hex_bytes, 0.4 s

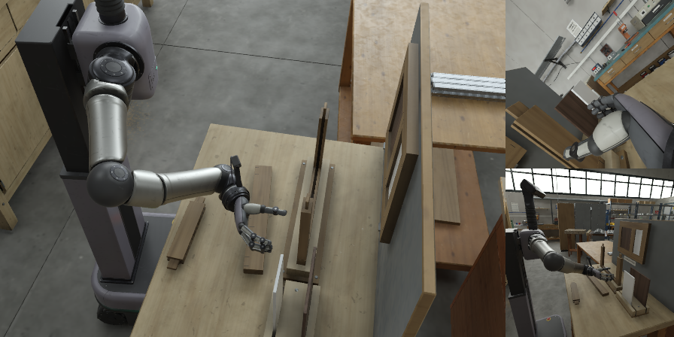R 40 927 668, 91 -11 -41, -40 8 -91, 71, tips 12 -3 105, 18 80 105, 3 81 106, -10 81 102. Base. Camera 1969, 0 74 67, 100 1 0

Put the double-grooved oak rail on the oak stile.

8D090A5874953ECB671FC800800800800800800800800800800800800800800800
